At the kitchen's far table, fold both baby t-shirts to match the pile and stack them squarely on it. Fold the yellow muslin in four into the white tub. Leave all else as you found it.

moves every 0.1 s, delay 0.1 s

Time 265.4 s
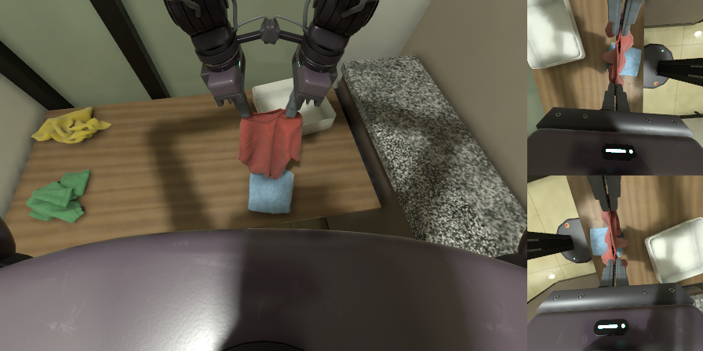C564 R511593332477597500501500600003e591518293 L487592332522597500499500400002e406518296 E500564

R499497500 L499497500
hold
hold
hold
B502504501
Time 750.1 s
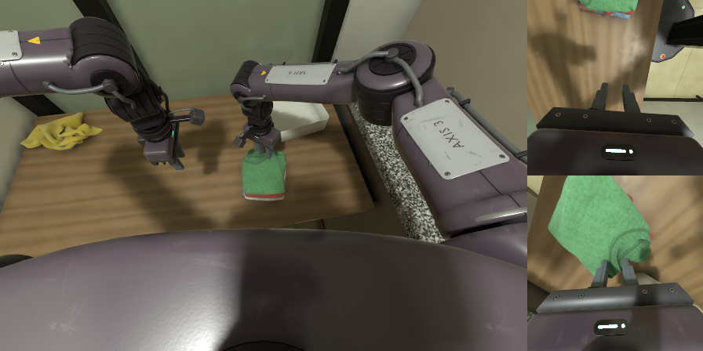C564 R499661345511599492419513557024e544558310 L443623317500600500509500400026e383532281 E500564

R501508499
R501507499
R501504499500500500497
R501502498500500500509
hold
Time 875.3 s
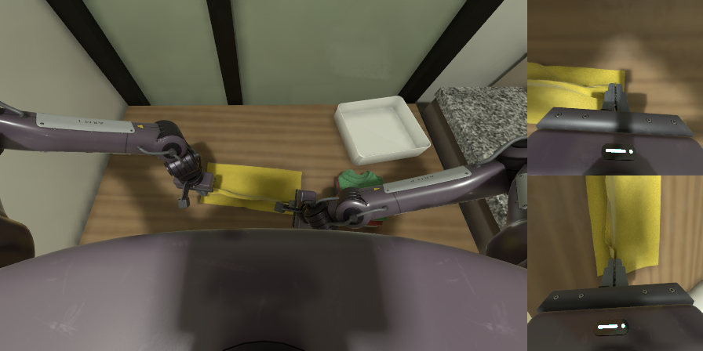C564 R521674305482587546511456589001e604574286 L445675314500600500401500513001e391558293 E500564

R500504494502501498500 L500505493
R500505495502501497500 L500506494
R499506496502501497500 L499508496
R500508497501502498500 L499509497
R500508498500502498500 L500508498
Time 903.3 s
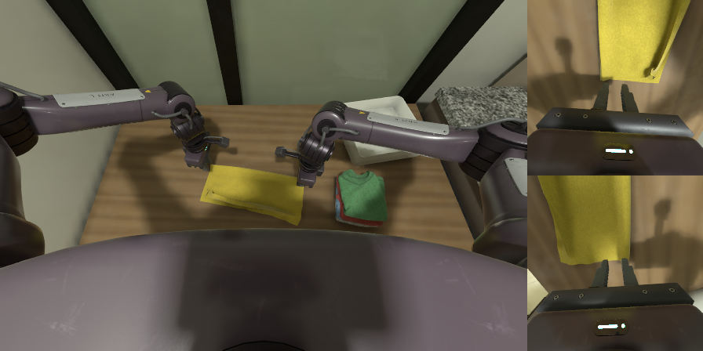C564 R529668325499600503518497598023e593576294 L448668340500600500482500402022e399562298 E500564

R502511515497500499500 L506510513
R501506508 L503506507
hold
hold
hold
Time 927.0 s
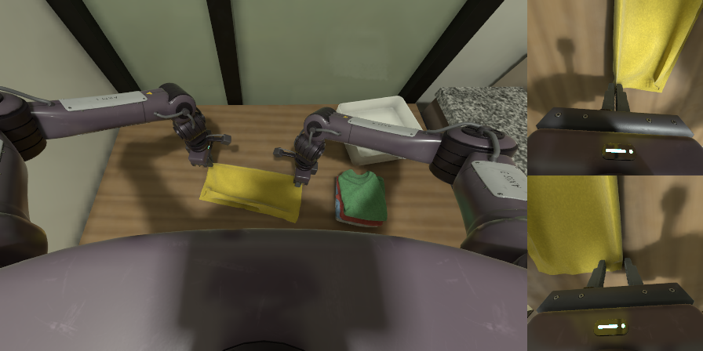C564 R529681330500600498518502598034e587582295 L450669341503600502487502401002e398564297 E500564

R500503499
R500503499
hold
hold
hold
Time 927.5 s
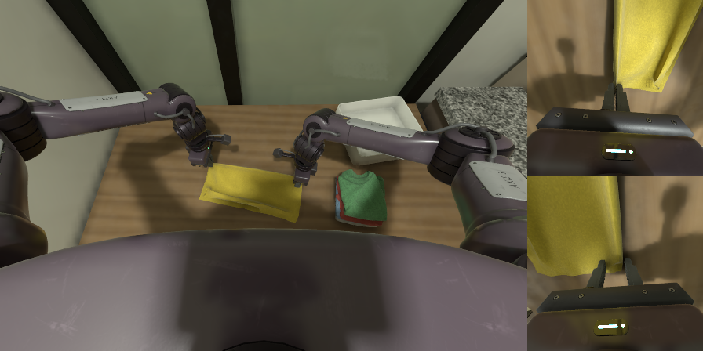C564 R529682330500600498518502598034e586583295 L450669341503600502487502401002e398564297 E500564

hold
R500502499500501500495
hold
R500501498
hold
R501502499501500500500
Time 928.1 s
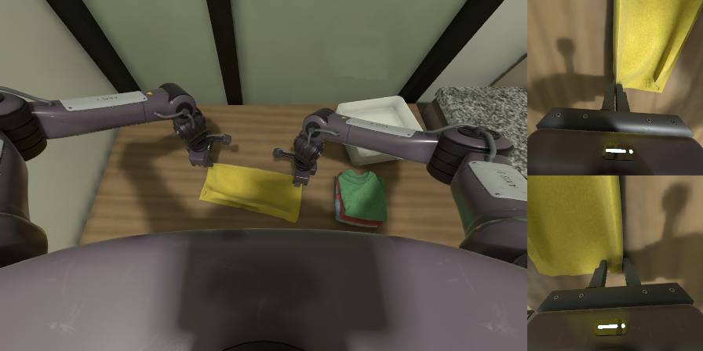C564 R529682330500600498518502598029e586583295 L450669341503600502487502401002e398564297 E500564

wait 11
R501503499
hold
R501502499
hold
hold
hold
hold
hold
hold
hold
hold
hold
hold
R501503499
hold
R501502499
hold
hold
hold
hold
hold
hold
hold
hold
hold
R501503499
hold
R501502499
hold
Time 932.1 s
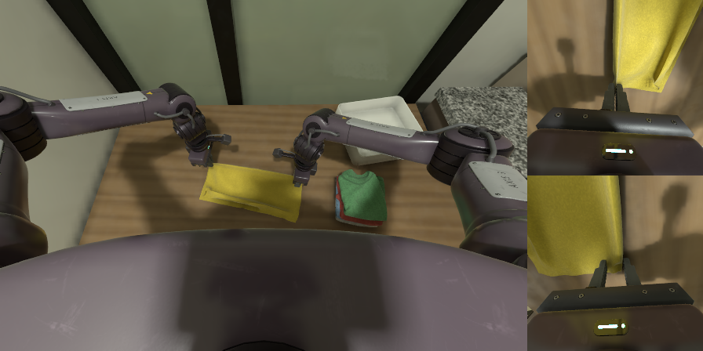C564 R529682330500600498518502598029e586583295 L450669341503600502487502401002e398564297 E500564

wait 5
R501502499500500500493
hold
hold
R501503499501500500504
R501503499
R501502499
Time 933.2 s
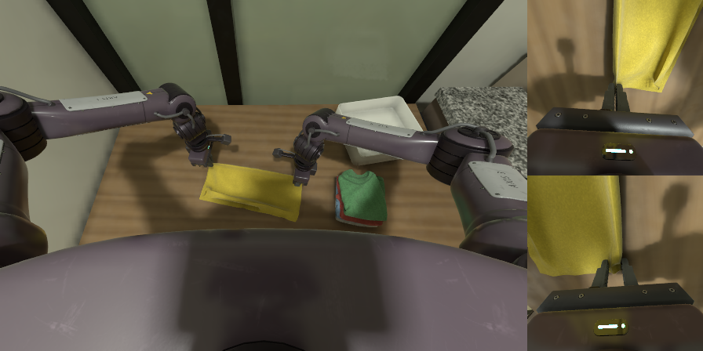C564 R529682330500600498518502598023e586583295 L450669341503600502487502401002e398564297 E500564

R501502499500500500496
R501503498
R501503498501500500495
R501502498
hold
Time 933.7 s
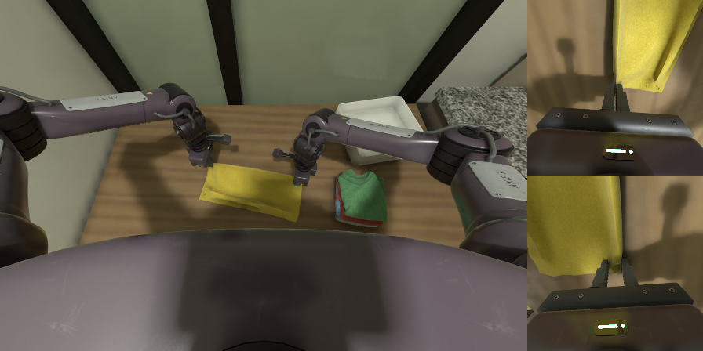C564 R528682329500600498518502598019e586583295 L450669341503600502487502401002e398564297 E500564

hold
R501502499500500500494
hold
hold
hold
R501503499500501500496
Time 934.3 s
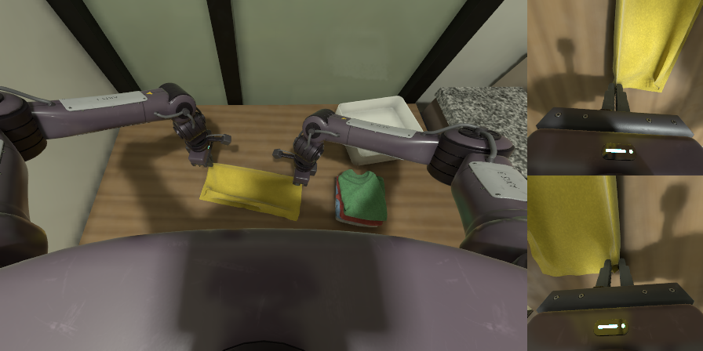C564 R528682329500600498517502598013e586583295 L450669341503600502487502401002e398564297 E500564

hold
R501502499501500500495
R501502499501500500495
R502502498
hold
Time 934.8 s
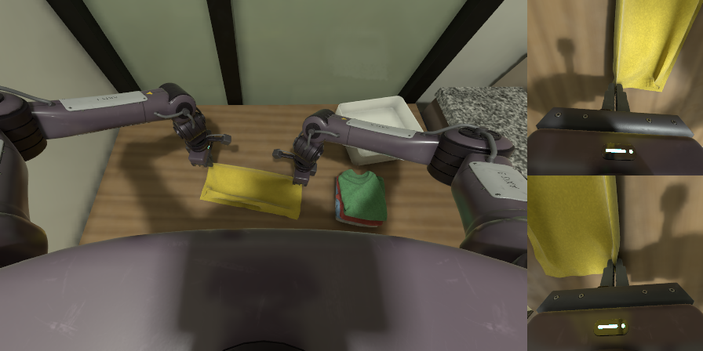C564 R528682329500600498518502598003e586583295 L450669341503600502487502401002e398564297 E500564

hold
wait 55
R501499499500499501500
R501498499500498501500
R501495500501497502495
R500493500502497502500
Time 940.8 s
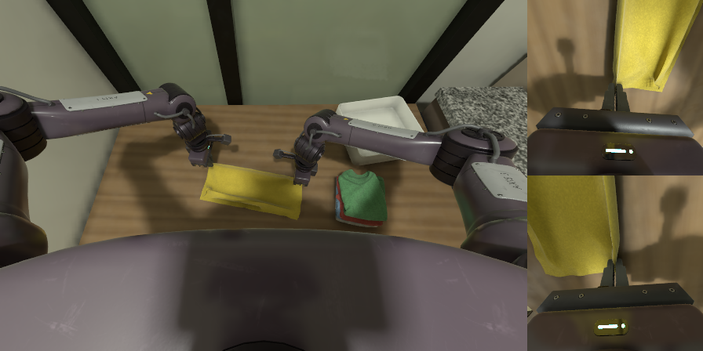C564 R528682329499600498517502599003e587583294 L450669341503600502487502401002e398564297 E500564

R500491500501498502500
R500490499500498501500
R500489500
R500488500
R500487499
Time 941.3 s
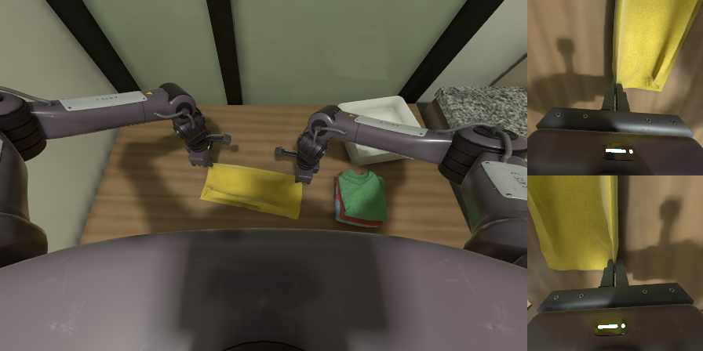C564 R528676329496600500512501599002e590580294 L449669341503600502487502401002e398564297 E500564

R500487499
R500488499
R500490499
hold
R500498499
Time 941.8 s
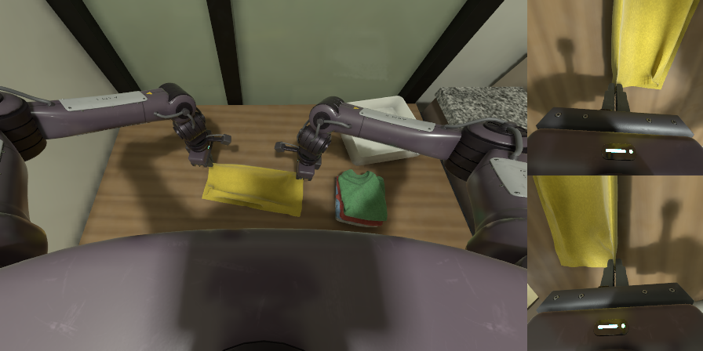C564 R528671329496600500513501599002e591578294 L450669341503600502487502401002e398564297 E500564

hold
hold
hold
R500494500502500500500 L500493499501500500500
R500488500503500501500 L500487499501500499500
R500484501503500501500 L500484500501500499500
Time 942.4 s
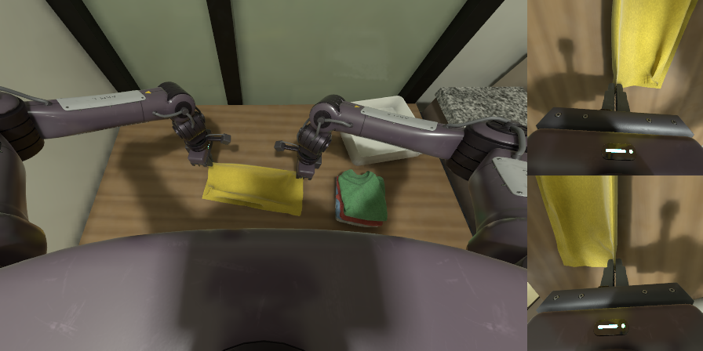C564 R528669329496600501513499599002e592578294 L450667341504600503487503401002e397564296 E500564

R501482501503501500500e504487503 L501484500501501499500
R500481501503501500500e503482506 L500482501502501498500
R500480502503500501500e504483504 L500480501503500498500
R500478502503500501500e504483503 L500478501503500499500
R500477503504500500500e504483503 L500477502503500499500
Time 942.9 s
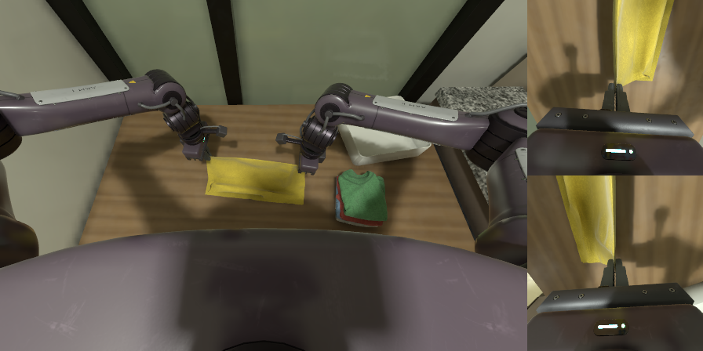C564 R528657331495600508513493599002e596569295 L450656342507600507487508401002e392559293 E500564

R501477504504499500500e504485502 L500478502503500498500
R501477504504499501500e504483501 L499477503504500498500
R499476504504500501500e503481502 L499476503504500498500
R499476503504500501500e502481502 L500476504504500499500
R500477503505499500500e503482501 L500478503504500499500
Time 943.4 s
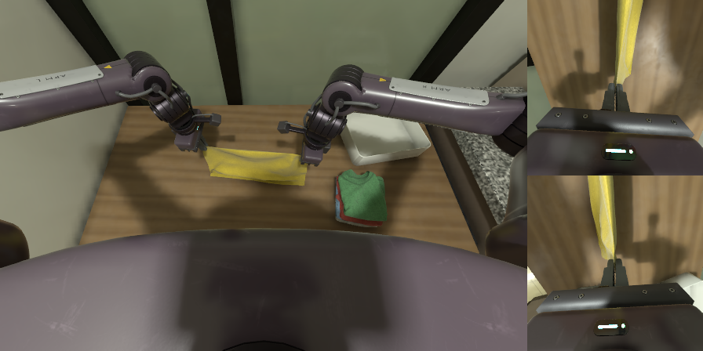C564 R528644334494599515513485598002e598559296 L449644344510599514487515402002e387554290 E500564

R500477504505499500500e502481501 L501478503504500499500
R501478503504500500500e502484500 L500479503504500499500
R500479503504500500500e501483501 L500479503504500499500
R500481503504500499500 L500481502504500499500
R500482503503500499500e498486501 L500483502503499500500e498499498
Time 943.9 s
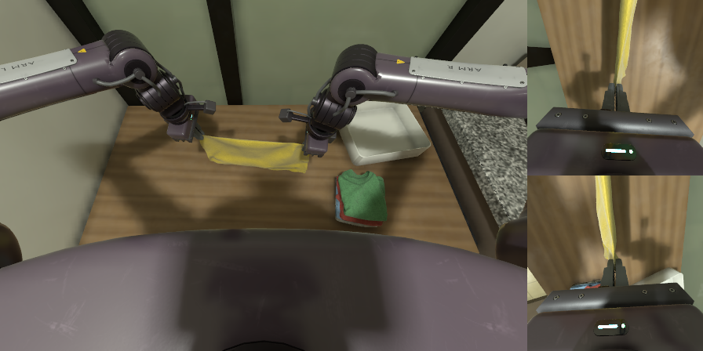C564 R528633336494597524512477597002e599549296 L449632346512597521487523403002e384550287 E500564

R500483502503500500500e498485501 L500484502503500500500e500494501
R500486501503500500500e499488500 L500487501e499492499
R501492500e498494501 L500492501501500500500
L501497500501500500500
L501499499
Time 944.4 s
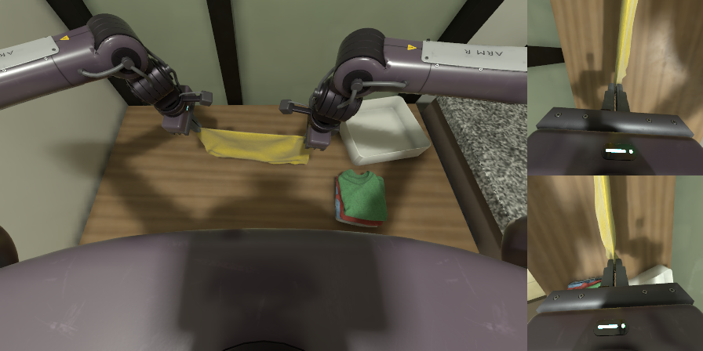C564 R528627337494596527512474596002e599544296 L449627347512596524488526404002e384548286 E500564

hold
hold
hold
hold
hold
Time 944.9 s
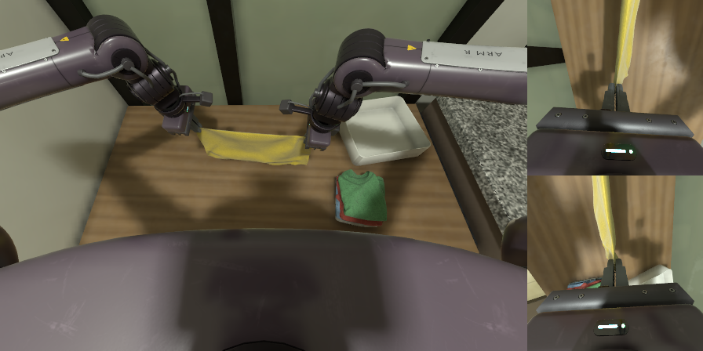C564 R528628337494596527512474596002e599544295 L449627347512596525487526404002e383548286 E500564

hold
hold
hold
hold
hold
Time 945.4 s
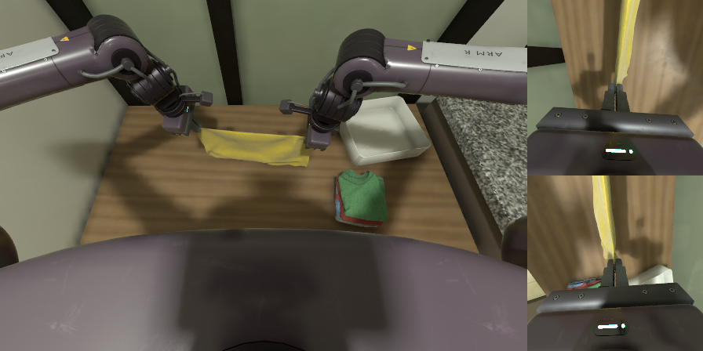C564 R528628337494596527512474596002e599544295 L449627347512596525487526404002e383548286 E500564

hold
hold
hold
hold
hold
R502504501 L503504502
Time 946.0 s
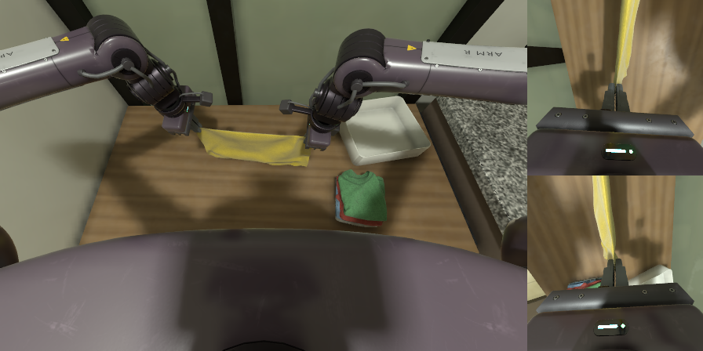C564 R528628337494596527512474596002e599544295 L449627347512596524487526404002e383548286 E500564

R505509502500501500500 L505508506
R507512502500502500500 L506511507500501500500
R506512502 L506511506
R505512501500501500500 L505511504500501500500
R505513499 L505512502
